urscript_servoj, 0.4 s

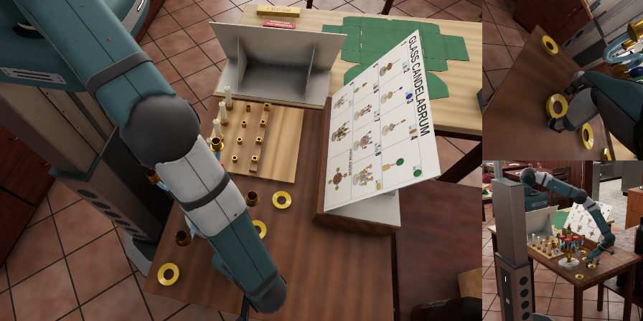R joints 37 106 45 68 163, 385 -248 15, 7 16 -98, -92 40 0, 34, tips 14 12 124, 15 79 125, 6 44 74. Torso joints 936. Base. Camera 474 -380 799, -15 50 -86, 98 21 -5
servoj([0.6400, 1.8421, 0.7846, 1.1822, 2.8508])
rq_move(163)
set_thumb([0.014, 0.012, 0.124])
set_index([0.015, 0.079, 0.125])
set_middle([0.006, 0.044, 0.074])
set_torso([0.936])
set_base([0.000, 0.000, 0.0000])

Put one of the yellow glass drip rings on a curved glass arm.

servoj([0.6396, 1.7979, 0.8482, 1.1625, 2.8510])
rq_move(209)
set_thumb([0.016, 0.024, 0.123])
set_index([0.016, 0.066, 0.124])
set_middle([0.006, 0.044, 0.070])
set_base([0.000, 0.000, 0.0001])
